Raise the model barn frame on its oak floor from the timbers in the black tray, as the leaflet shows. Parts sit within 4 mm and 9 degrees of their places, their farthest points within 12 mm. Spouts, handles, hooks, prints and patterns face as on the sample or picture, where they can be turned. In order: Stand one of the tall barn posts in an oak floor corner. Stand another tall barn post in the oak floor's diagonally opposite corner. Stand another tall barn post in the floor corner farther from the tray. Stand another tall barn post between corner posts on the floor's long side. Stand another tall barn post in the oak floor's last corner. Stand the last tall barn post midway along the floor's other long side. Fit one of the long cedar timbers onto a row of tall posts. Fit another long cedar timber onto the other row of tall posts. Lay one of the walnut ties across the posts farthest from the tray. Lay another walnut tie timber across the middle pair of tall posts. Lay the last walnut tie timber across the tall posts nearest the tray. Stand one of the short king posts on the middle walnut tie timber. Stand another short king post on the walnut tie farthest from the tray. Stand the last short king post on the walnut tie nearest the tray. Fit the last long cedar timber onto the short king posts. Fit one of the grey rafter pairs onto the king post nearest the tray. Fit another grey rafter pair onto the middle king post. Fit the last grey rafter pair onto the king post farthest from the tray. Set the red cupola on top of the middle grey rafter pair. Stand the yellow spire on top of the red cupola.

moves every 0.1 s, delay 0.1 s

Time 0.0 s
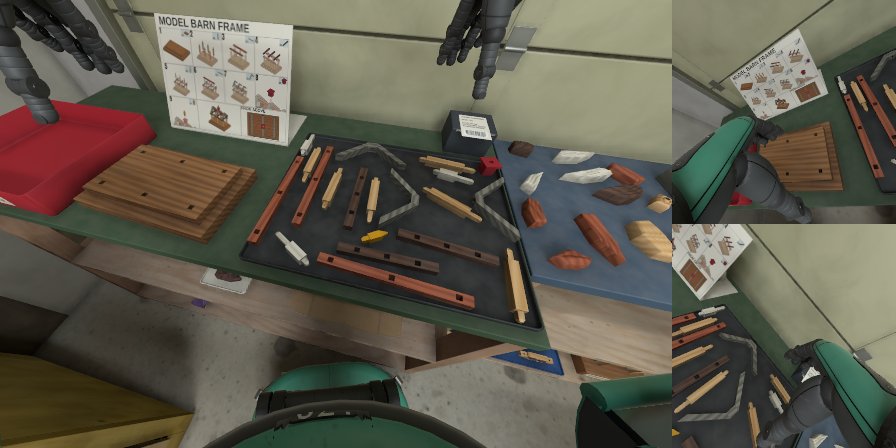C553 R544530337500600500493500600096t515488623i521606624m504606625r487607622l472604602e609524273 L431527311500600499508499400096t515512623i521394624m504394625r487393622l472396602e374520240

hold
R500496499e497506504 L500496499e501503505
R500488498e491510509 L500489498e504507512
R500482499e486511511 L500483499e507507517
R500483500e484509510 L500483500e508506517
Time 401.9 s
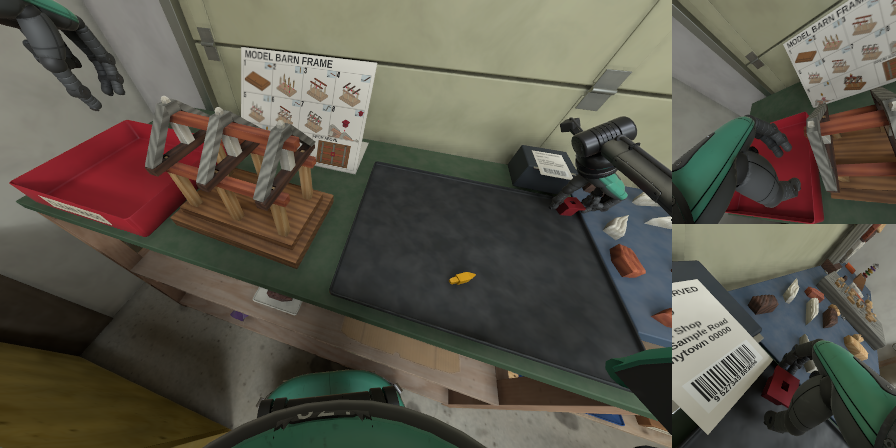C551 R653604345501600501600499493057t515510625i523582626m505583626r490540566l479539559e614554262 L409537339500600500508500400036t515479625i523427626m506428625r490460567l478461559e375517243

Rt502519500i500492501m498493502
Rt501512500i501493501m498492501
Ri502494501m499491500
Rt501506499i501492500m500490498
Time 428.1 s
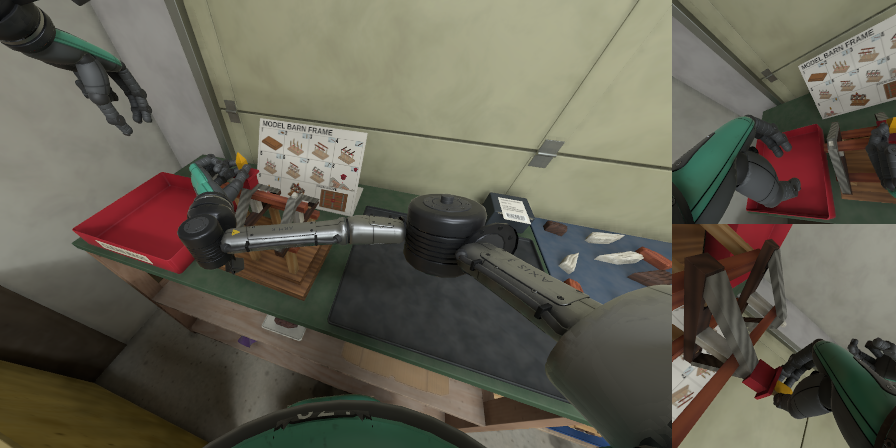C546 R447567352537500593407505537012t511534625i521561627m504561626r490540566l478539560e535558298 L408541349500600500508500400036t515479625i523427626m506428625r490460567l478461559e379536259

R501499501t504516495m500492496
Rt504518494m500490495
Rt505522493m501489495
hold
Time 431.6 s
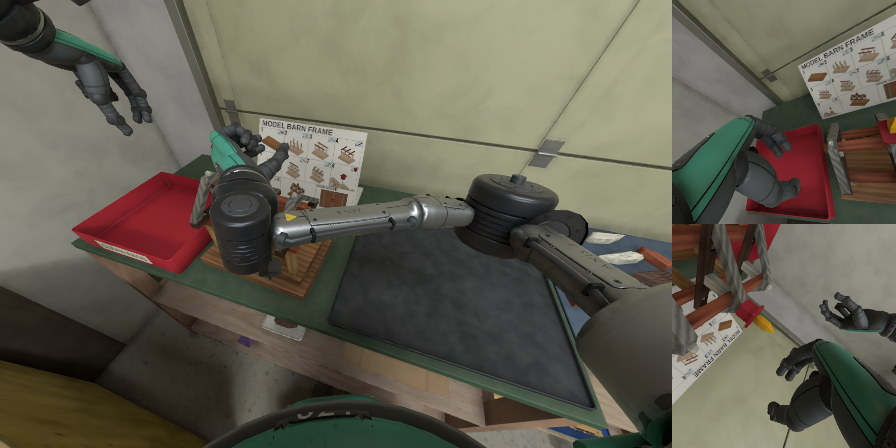C546 R473545335537500593407506537036t515521624i523572626m506573625r490540566l478539560e555553302 L408541349500600500508500400036t515479625i523427626m506428625r490460567l478461559e379536258

R520514493
R508510497
R502503499
hold
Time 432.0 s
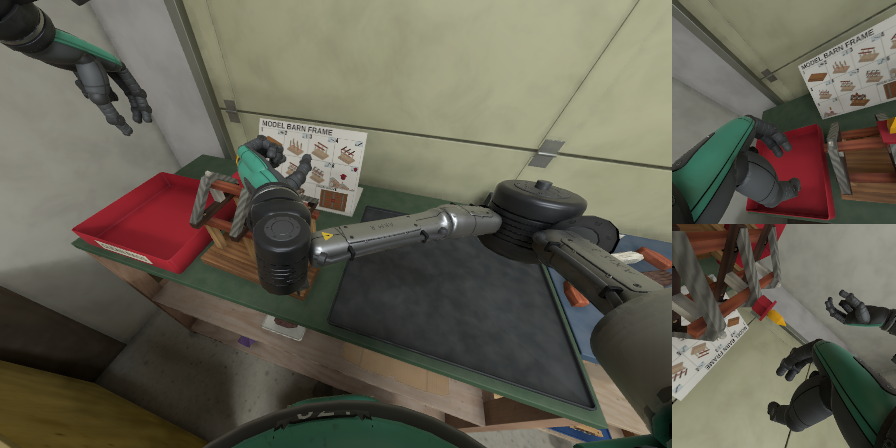C546 R480549332537500593407506537036t515521624i523572626m506573625r490540566l478539560e564555300 L408541349500600500508500400036t515479625i523427626m506428625r490460567l478461559e379536258

hold
Rt503501500i501504500
Rt526514498i502519500m501510502r500500502
Rt547535487i503541494m500532503r499505528l500499511
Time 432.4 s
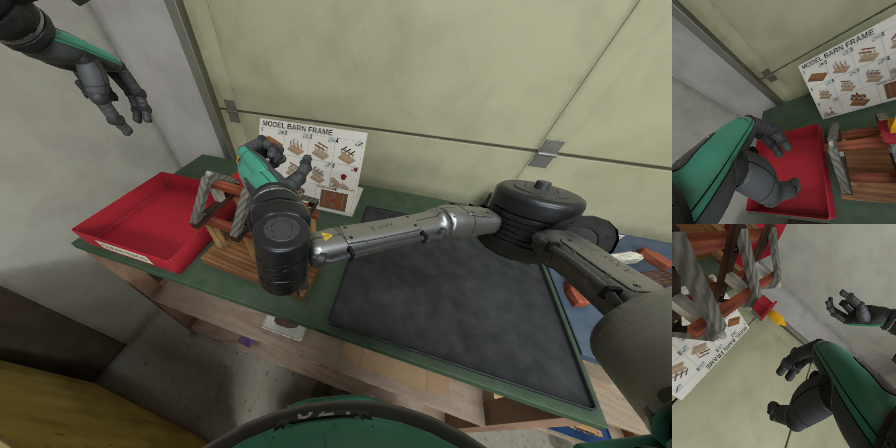C546 R480549332538500593407506537037t517522624i524574626m506573625r490540566l478539560e564555300 L408541349500600500508500400036t515479625i523427626m506428625r490460567l478461559e379536258

Rt549554470i502559479m499565489r495542553l493519538
Rt524563457i501551472m498565478r492595535l484560540
Rt496553460i500529479m498546475r491599503l478581514
Rt486532475i500511489r498565478l486565489
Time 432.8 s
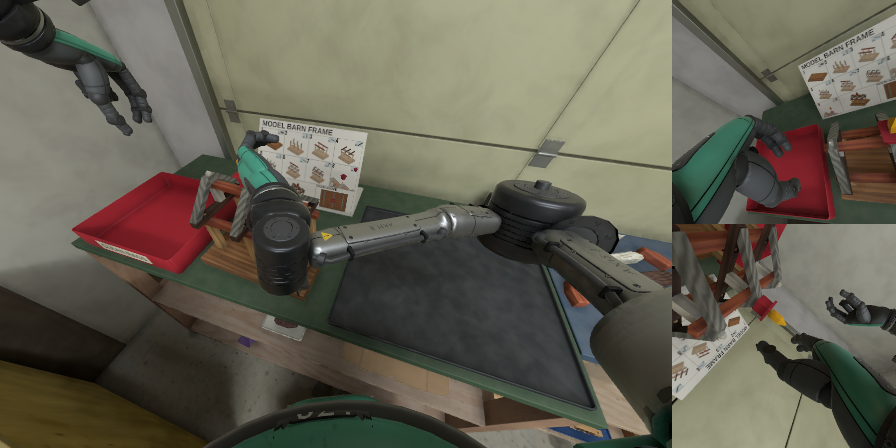C546 R480549332538500593407506538042t572582590i526636605m505641614r483603621l468573605e564555300 L408541349500600500508500400036t515479625i523427626m506428625r490460567l478461559e379536258

Ri501505495m500507492l496526486
Rt493504498r501506494l502508493
R497498502499500503500l501504496
R492495505495500507500
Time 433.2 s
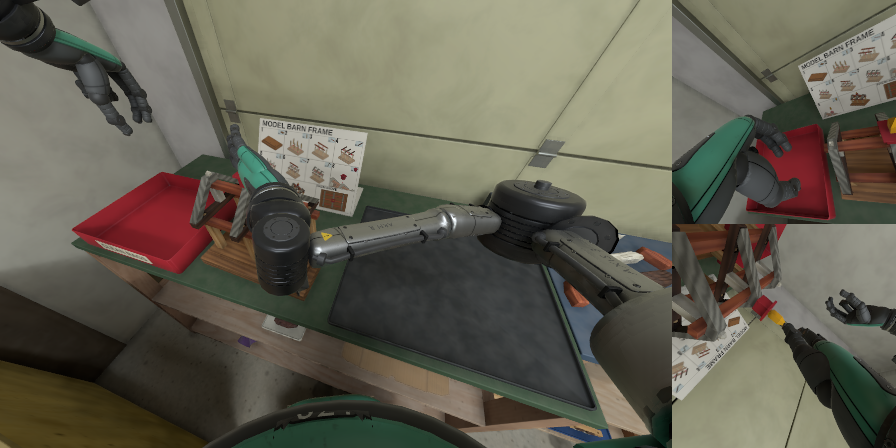C546 R480549332538500593407506538029t556604574i527644597m505653602r482645598l460620588e564555300 L408541349500600500508500400036t515479625i523427626m506428625r490460567l478461559e379536258

R486493509490499512500
R479493512485499517500l500499500
R476495515483499520500
R475498516482499521500l500499500
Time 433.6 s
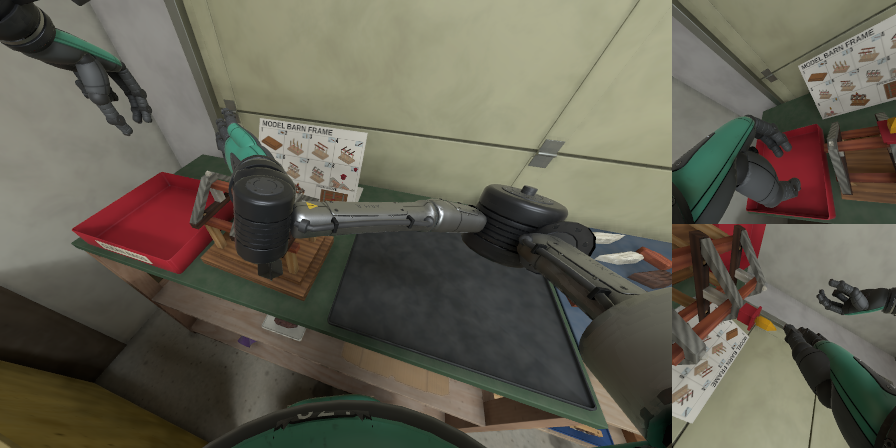C546 R473547337535522591407494537030t555604574i527644597m505653602r482645598l461620589e559557300 L408541349500600500508500400036t515479625i523427626m506428625r490460567l478461559e379536259

R475501517483498521500l499503495
R475504517482498521500
R476507517482499522500
R476509517482499522500e487511495
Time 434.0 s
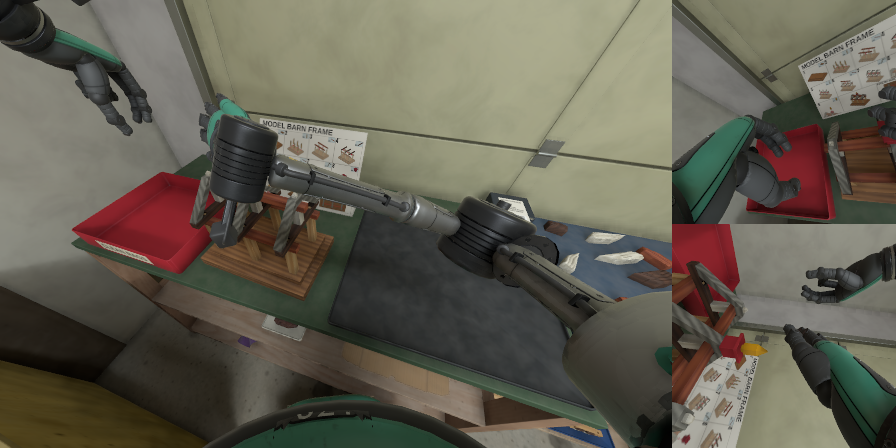C546 R463550343522553582411476540030t555604574i527644597m505653602r482645598l461620589e551561299 L408541349500600500508500400036t515479625i523427626m506428625r490460567l478461559e379536258

R476512517483499522500
R477513518483499521500
R477515518483499521500
R477518518483498522500
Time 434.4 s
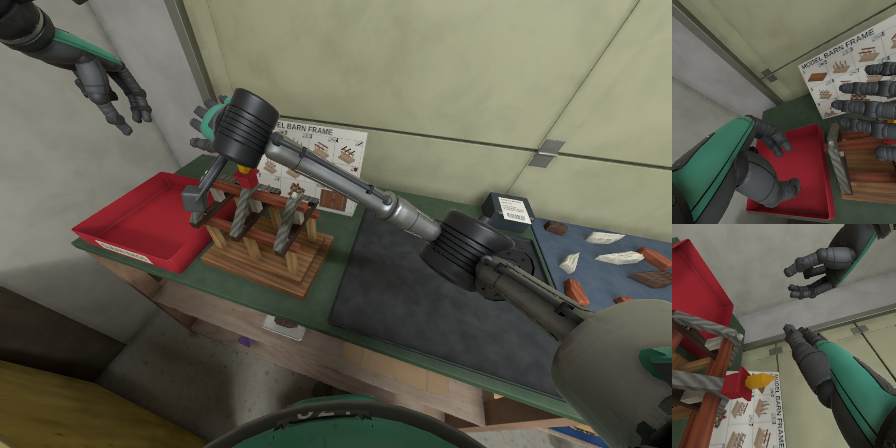C546 R452555350502576565421462547030t555604574i527644597m505653602r482645598l461621588e545566296 L408541349500600500508500400036t515479625i523427626m506428625r490460567l478461559e379536258

R477522518483498522500
R477526518482499522500
R479527516484499520500e495506495
R484526513488499516500e501502498
